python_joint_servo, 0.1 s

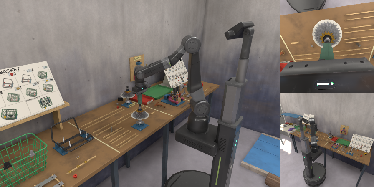R joints -44 20 93 0 68 46, 401 240 200, 0 0 -100, 3 100 0, 0. Torso joints 445. Base. Camera -481 1251 812, 61 -70 -38, -76 -65 -1
arm.servo_j([-0.768, 0.342, 1.620, 0.005, 1.179, 0.800])
arm.gripper.move(0.000)
torso.move(0.445)
base.move(0.000, 0.000, 0.000)

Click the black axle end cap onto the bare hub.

arm.servo_j([-0.770, 0.345, 1.624, 0.005, 1.172, 0.801])
